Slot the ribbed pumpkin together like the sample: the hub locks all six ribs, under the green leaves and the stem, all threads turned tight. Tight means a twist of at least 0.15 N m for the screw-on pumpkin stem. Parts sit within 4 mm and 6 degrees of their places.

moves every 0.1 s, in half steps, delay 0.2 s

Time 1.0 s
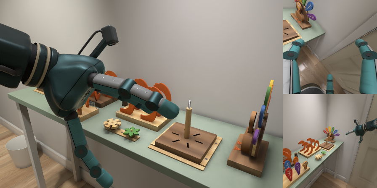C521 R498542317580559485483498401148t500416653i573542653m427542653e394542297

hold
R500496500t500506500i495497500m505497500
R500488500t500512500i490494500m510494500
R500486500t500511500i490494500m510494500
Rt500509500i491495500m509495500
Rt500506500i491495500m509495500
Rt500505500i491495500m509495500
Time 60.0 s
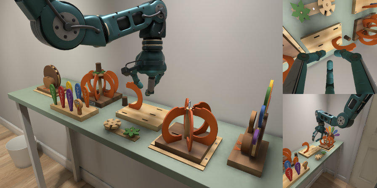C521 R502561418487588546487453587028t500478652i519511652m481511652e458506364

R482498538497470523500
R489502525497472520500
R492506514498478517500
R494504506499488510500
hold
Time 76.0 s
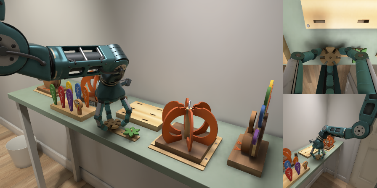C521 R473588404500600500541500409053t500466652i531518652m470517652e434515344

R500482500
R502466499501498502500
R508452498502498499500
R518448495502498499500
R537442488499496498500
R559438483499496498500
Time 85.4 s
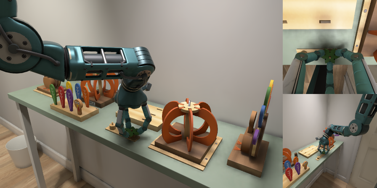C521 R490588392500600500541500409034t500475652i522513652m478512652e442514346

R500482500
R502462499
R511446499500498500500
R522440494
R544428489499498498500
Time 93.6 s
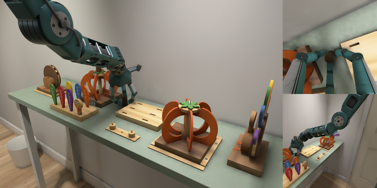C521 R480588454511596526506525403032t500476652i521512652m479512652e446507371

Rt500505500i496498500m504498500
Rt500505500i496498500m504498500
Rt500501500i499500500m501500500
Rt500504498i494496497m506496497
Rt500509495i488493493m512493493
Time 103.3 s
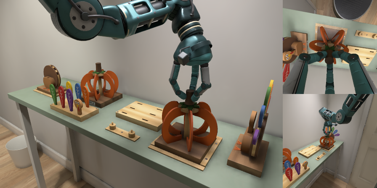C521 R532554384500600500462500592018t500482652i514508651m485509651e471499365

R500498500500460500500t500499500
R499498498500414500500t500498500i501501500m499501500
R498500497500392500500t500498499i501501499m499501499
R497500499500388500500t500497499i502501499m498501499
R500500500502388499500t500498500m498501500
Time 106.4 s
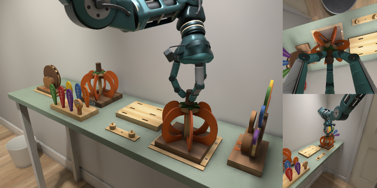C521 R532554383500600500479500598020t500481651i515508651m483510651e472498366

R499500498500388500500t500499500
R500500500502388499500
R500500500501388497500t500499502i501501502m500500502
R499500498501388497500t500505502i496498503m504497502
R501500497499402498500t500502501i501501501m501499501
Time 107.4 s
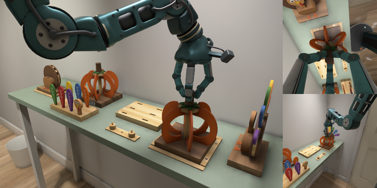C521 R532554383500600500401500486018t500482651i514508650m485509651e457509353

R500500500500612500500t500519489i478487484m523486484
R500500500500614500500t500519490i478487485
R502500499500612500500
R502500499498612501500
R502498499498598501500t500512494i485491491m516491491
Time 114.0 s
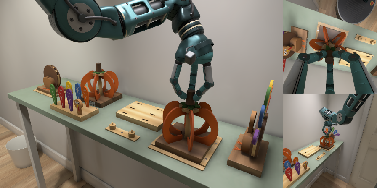C521 R532554383500600500420500560027t500479652i516510651m479512651e462506358

R501502497499390498500t500499501m509495501
R501500497501420497500i496498500m510494500
Rt500499500i496497500m505497500
R500502500500522500500t500501500i497499500
R500502500498574501500t500508497i492495496m509495495
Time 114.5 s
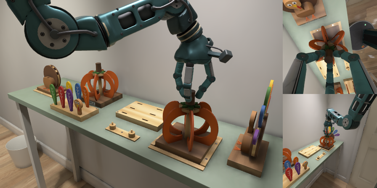C521 R532554383500600500401500483025t500476653i516509653m484509653e457509352

R501502502500604500500t500516493i483490489m519489488
R503500501500612500500t500523488i475486481m528484480
R502500499500612500500m527484480
R502500499500612500500i477487483
R501500497498612501500t500522489
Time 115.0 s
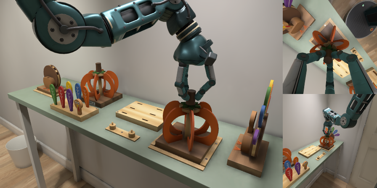C521 R532554384500600501413500550017t500478652i511506650m486508652e462505359

R501500497498612501500t500520490i480488485m524486483
R501500497498582501500t500509496i490494494m512493494
R501500497t500499500i500500501m500500501
R501500497501478502500t500499500i501500500m499500500
R498500497501426502500t500499500i501501500m499501500
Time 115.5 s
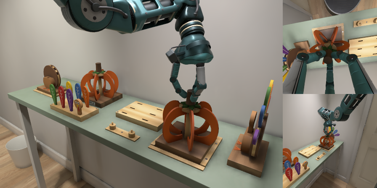C521 R532554384501600500480500598018t500478652i511507651m486508652e473497366

R498502497501394502500t500498500i501501499m499501499
R499500498500386500500t500497500i501501499m499501499
R499500498502386499500t500499500
R500500500502386499500t500500501i502501501
R502500499502386499500t500506501i503502502m499500501
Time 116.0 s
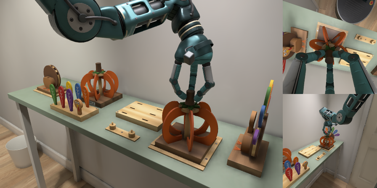C521 R532554383499600500428500569025t500475652i515509651m482510652e464504361

R502500499501388497500t500511501
R500500500501418497500t500501499i498499499m502499499
R500500500t500506496i488493495m512493495
R498502501500522500500t500513492i478487488m522487488
R498502501500574500500t500518491i478487486m524486486
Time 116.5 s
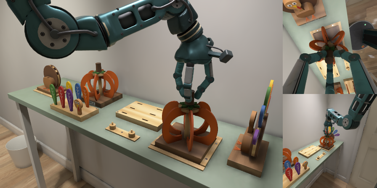C521 R532554383500600500401500483024t500481653i517510652m481511653e457509352

R500500500500604500500t500515493i482490489m520488488
R501500502500612500500t500516492i481489488m521487487
R503500501500612500500t500518490i479487485m524486484
R502500499500612500500t500520489i476486483m527484482
R502500499498614501500m527484481
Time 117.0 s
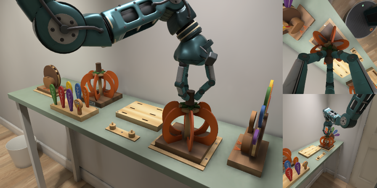C521 R532554383500600500413499550018t500481651i512507651m485509651e462505359

R502500499498612501500t500518491i478487485m525485484
R501500497498580501500t500508496i490494494m512493494
R501498497498536501500t500499500i500500501m500500501
R501500497500478500500t500499500i501500500m499500500
R499500498500426500500t500498500i501501500m499501500
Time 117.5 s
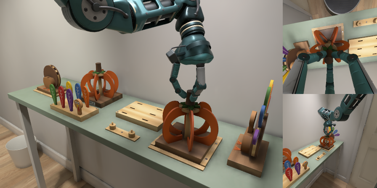C521 R532554384500600500477500597018t500481651i512507651m484509652e472498366

R498502497500396500500t500498500i501501499m499501499
R499500498500388500500t500497500i501501499m498501499
R499500498500386500500t500499500
R500500500502386499500t500499501i502501501m500500501
R500500500502388499500t500505501i499499502m505497501
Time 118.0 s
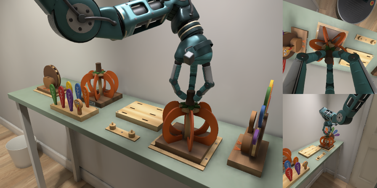C521 R532554383500600500427500568024t500478651i515509651m481511652e464504361

R500500500502390499500t500510501m508496501
R502500499502420499500t500507501i497498501m505497500
R502500499500464500500t500502499i498499499m503498498
R497502499500522500500t500509494i486492492m515491491
R497504499500574500500t500516490i478488485m524486484
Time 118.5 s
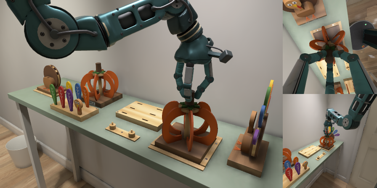C521 R533554383500600501402500480021t500481654i515509653m483510654e457509352

R500502500500604500500t500515492i482490489m521488488
R500500500498612501500t500517491i480489487m522488486
R500500500498612501500t500519490i477487485m526485483
R500500500500612500500t500522488i474486482m528484480
R500500500500612500500m529484480
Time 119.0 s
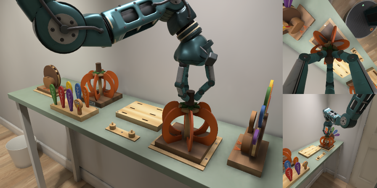C521 R532555383500600500413499550018t500482652i513508651m485509652e462505359

R502500499498610501500i474485482
R502500499498580501500
R501498497498538501500
Rt500520489i476487484m526485482
R501500497500500500500t500522488i474486482m528484480
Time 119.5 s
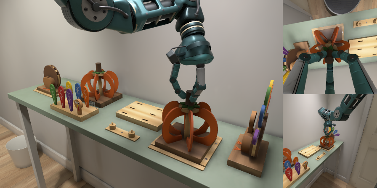C521 R532555384500600500480500598017t500482652i513508651m485509652e473497366

hold
Rt500520489i476487484m526485482
R500500500t500509496i489494494m513493494
R500498500t500499500i500500501m500500501
R499498498500468500500t500499500i501500500m499500500
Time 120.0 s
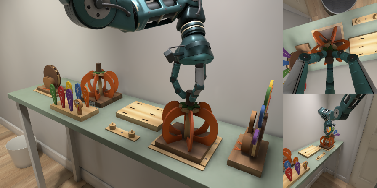C521 R532555383500600500482500598018t500482652i513508651m485509652e473497366

R499500498500424500500t500499499i501501499m499501499
R499500498500396500500t500498500i501501499m499501499
R499498498502388499500t500496500i502501499m498501499
R499500498502388499500t500495500i506504500m495503499
R500500500500388500500t500500501i501501501m501500500
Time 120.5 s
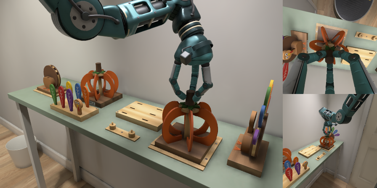C521 R532554383500600500427500568024t500478652i516509652m482510652e464504361

R500500500500388500500t500507501i498499501m504498501
R500500500502390499500t500511501i492495501m509495501
R502500499501420497500t500504498i494497498m505497498
Rt500509494i487492492m513493492
R499502498500522500500t500516490i479488485m521488485
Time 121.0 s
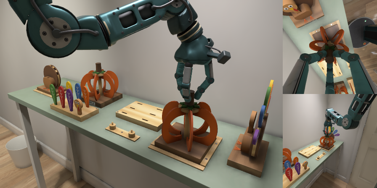C521 R532554383500600500401500483021t500482654i516509653m484509654e457509352

R498502501501574502500t500518490i478487484m523487484
R498500501500604500500t500518490i477487484m524486483
R500500500498612501500
R500498500498612501500t500519489i476486483m525485482
R500498500500612500500
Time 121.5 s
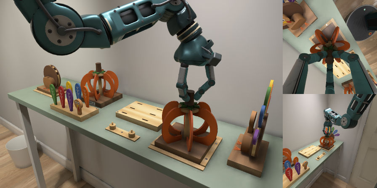C521 R532555383500600501405500532018t500483651i514508651m485509651e458508355

R500500500499612498500
R500500500498612501500t500517491i478487485m523486484
R502498499498582501500t500508496i489494494m511493494
R501496497t500499500i500500501m500500501
R499496498500478500500t500499500i501500500m499500500
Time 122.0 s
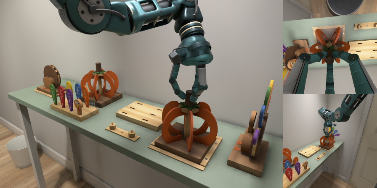C521 R532555384500600500478500598018t500483651i514508651m485509651e472498366

R499498498500426500500t500499500i501501500m499501500
R497500499500396500500t500498500i501501499m499501499
R497500499500386500500t500496500i503502499m498501499
R500500500500386500500t500497500m498501499
R502500499502388499500t500499501i501501501m499500500
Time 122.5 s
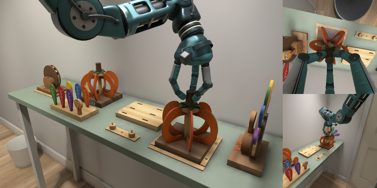C521 R532554383500600500434500575024t500480651i516509651m482511652e467502363

R500500500502388499500t500506501i495497502m505497501
R499500498502390499500t500504501i499499501m502499501
R500500500501420497500t500509496i488493494m512493494
Rt500516490i480488486m521488486
R499500498500522500500t500520488i476486482m526485481
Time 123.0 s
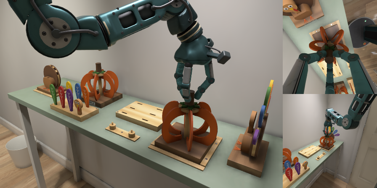C521 R532554383500600500401500483021t500481652i515509652m483510652e457509352

R499500498499574503500i478487484m524486483
R500500500500604500500t500512494i486492491m517490490
R501498502499612498500t500514493i484491490m519489488
R500498500500612500500t500516492i481489488m522487486
R500500500500612500500t500518490i478488485m525486483
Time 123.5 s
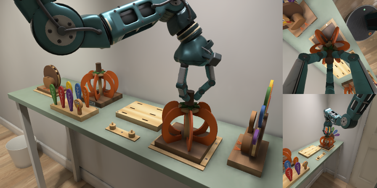C521 R532555383500600500409500541018t500482651i513508650m484509651e460507357

R500500500498612501500
R500500500498610501500t500517491i480489487m523487485
R502498499498582501500t500508497i491495495m511494495
R501496497t500499500i500500501m500500501
R499496498500478500500t500499500i501500500m499500500
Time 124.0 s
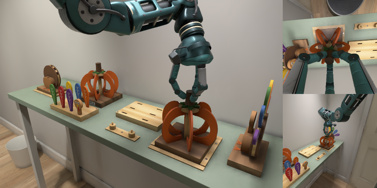C521 R532555384500600500478500597018t500482651i514508650m484509651e472498366

R499498498501426502500t500498500i501501500m499501500
R499500498500396500500t500498500i501501499m499501499
R499500498500388500500t500498500m499501499
R498500501502388499500
R500500500502388499500t500498501i503502502m499501501
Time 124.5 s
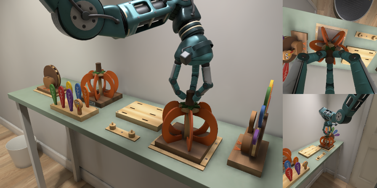C521 R532554383499600500427500568024t500479651i516509650m481511651e464504361

R500500500502388499500t500504501i498499502m504498501
R501500497499388498500i499499501m503498501
R501500497499420498500t500506498i492495497m508495497
R499500498502464499500t500513493i484491490m516491490
R498502501500522500500t500520488i476486483m526485482
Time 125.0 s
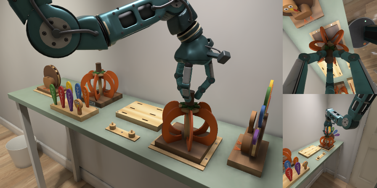C521 R533554383500600500401500487022t500480653i516509652m483510652e457509353

R498500501500574500500t500516491i481489487m521488486
R498500501500604500500t500513494i485491491m517490490
R500500500500612500500t500515492i482490489m520489488
R500500500498612501500t500518490i480488486m522487485
R503500501500612500500t500519490i478487485m524486484
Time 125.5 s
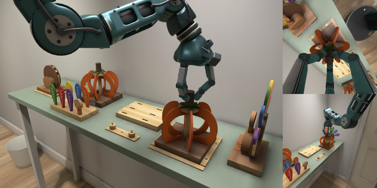C521 R532555383500600501405500532018t500482651i513508650m484509651e458508355

R502500499500612500500
R502500499500610500500
R501500497498580501500
R501500497498538501500
hold
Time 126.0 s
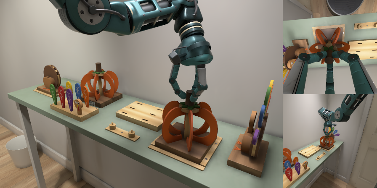C521 R532555384501600500477500597017t500482651i513508650m485509651e472498366

hold
R501498497t500517491i480489487m522487486
R502498499501492502500t500508497i490495495m510494495
R502500499501456502500t500499500i500500501m500500501
R500500500502414499500i501500500m499500500
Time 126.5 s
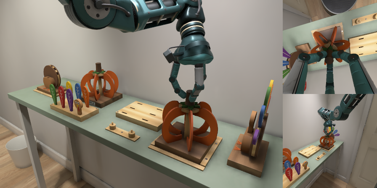C521 R532555383500600500480500598018t500482651i513508650m484509651e473497366

R497500499502392499500t500499499i501501499m499501499
R499500498499388498500t500498500i501500499m498501499
R500500500500388500500i502501500
R500500500500388500500t500497501i501501502m500500501
R500500500502388499500i500500502m505497502
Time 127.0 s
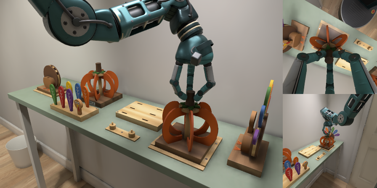C521 R532555383500600500417500556023t500479651i515509650m482510651e463505360

R499500498501394497500i499499502m507496502
R501500497501432497500i497498500m503498500
R501500497500480500500i496497500
R500502500501540502500t500504499i494496497m508496496
R501502502500586500500t500513495i484491490m519489489
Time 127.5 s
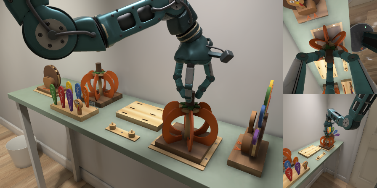C521 R532554383500600500402501480023t500476652i516509653m485509653e456509352

R501502502500608500500t500521490i475486482m528484481
R503500501498612501500t500521489i474485481m529483479
R502500499498612501500
R502500499497614499500
R501500497498612501500
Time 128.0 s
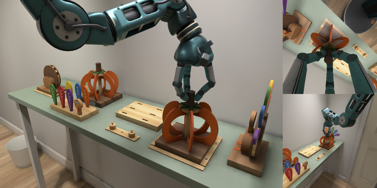C521 R532555384500600501416499555017t500479651i512507651m487508652e461507358

R501500497498604501500t500515493i481489488m522487486
R501498497498568501500t500505498i493496496m508495496
R500498496500522500500t500499500i501500500m499500500
R501498497501462502500t500499500
R499500498501414502500t500498500i501501500m499501500
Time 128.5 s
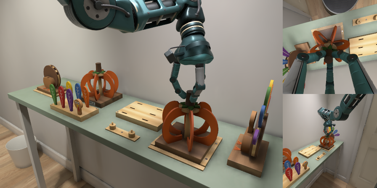C521 R532555384501600500480500598019t500478652i513508652m486508652e473498366

R497500499500390500500t500498500i501501500m499501500
R498500497499386498500t500497500i502501499m498501499
R499500498500386500500t500499500
R500500500502386499500t500501501i499499501m501500500
R500500500502386499500t500507501m499500500
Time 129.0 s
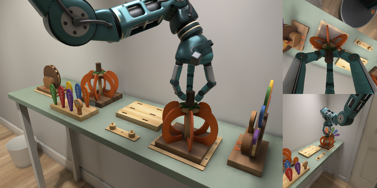C521 R532554383499600500412499548026t500475652i516509651m482510652e461506358

R502500499501396497500t500510501
R502500499501432497500t500505500i498499500m501500500
R500502500502480499500t500506496i489493494m512493495
R497502499501540502500t500513491i478487486m523487487
R498502501500586500500t500517490i476486483m525486484
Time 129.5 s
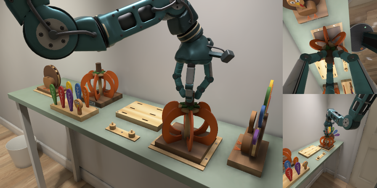C521 R533555383500600500402500480020t500481653i514508652m483510652e457509352

R499500503500608500500t500514492i480489487m521488487
R499500503500612500500t500516491i478487485m523487485
R501500502498614501500t500518490i476486482m526485483
R503500501498612501500i474485481m527485481
R503500501497612499500t500519490
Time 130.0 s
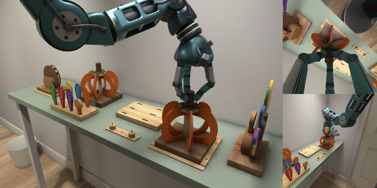C521 R532555383500600501422499563017t500482651i513507651m484509651e463505360

R502498499497606499500t500514493i480488487m521488487
R502498499498568501500t500505498i493496497m508496497
R501496497498520501500t500499500i501500500m499500500
R499498498500462500500t500499500
R500500500501416502500t500498500i501501500m499501500
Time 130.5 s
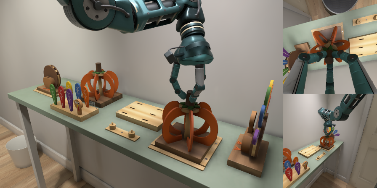C521 R532555384500600500480500598020t500481651i514508652m483510652e472498366

R499500498500392500500t500498499i501501499m499501499
R499498498500388500500t500497499i502501499m497502499
R499500498500388500500t500498500i502501499m498501500
R500500500500388500500t500500502i499500501m501500501
R500502500502388499500t500506501m507496501
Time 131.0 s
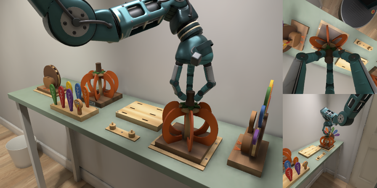C521 R532554383499600500417499556026t500477651i516509651m481511651e463505360

R501500497501396497500t500510501i498499501m508496501
R501500497501432497500t500499500m504498500
R499500498500478500500t500504498i495497498m505497497
R497502499499538503500t500512493i484491491m517490489
R498502501498586501500t500518491i480488487m521488486
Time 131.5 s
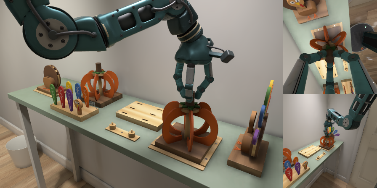C521 R532554383500600500402500480021t500480653i516509653m484509653e457509352

R498502501500610500500
R498502501500614500500t500518491i478487486m523487485
R500500500500612500500t500520490i476486484m525485483
R498500501498612501500t500522488i474485481m528484480
R498500501498612501500
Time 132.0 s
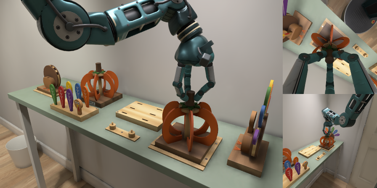C521 R532555383500600501422499563018t500482652i514508651m486508652e463505360

R500500500498606501500i474485482
R499500498498568501500
hold
R497500499500504500500
hold
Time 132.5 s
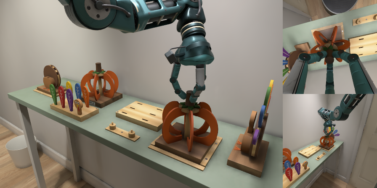C521 R533555384500600500481500598018t500482651i514508651m486508652e473498366

R499500498
hold
Rt500513494i483491491m518490490
Rt500502499i497498499m503498499
R497498499500484500500t500499500i501500500m499500500
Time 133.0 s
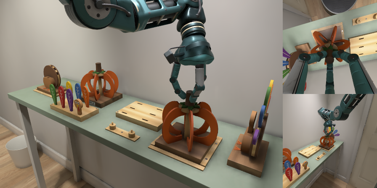C521 R533555383500600500482500598018t500482651i514508651m486508652e473497366

R497498499500444500500t500499500i501501500m499501500
R498500501500406500500t500498499i501501499m499501499
R499500498500388500500t500498499i502501499m499500499
R500498500502386499500t500495500i505503500m496503499
R500498500502388499500t500495501i505503501m495503500
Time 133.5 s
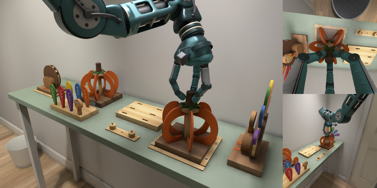C521 R532555383499600500440500580023t500479651i516509651m483510652e468501363

R502500499501390497500t500502501i498499501m503498500
R502500499499390498500t500510501i492495501m508495501
R502500499499404498500t500511500
R502500499502444499500t500503498i495497497m504497497
R497502499502498499500t500509494i485492490m514492491
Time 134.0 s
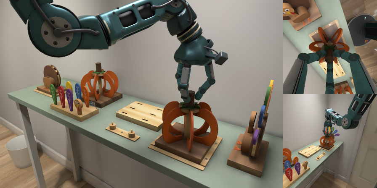C521 R532555383500600500400500494021t500480653i516509653m484509653e458509354

R497502499500556500500t500517489i477487483m523487483
R498500501498594501500t500520488i476486482m524486482
R500500500500610500500t500520489i476486483m524486483
R500498500500612500500
R500498500500612500500
